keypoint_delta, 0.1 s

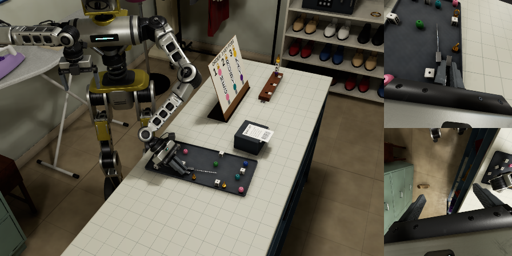R -451 781 1199, 0 100 0, 100 0 6, 110. L -77 1093 1043, 68 64 -35, -46 0 -89, 11. Base. Camera 1113, -2 64 77, 100 4 0

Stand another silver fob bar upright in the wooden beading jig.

L502482500503502510493502491 B500500500
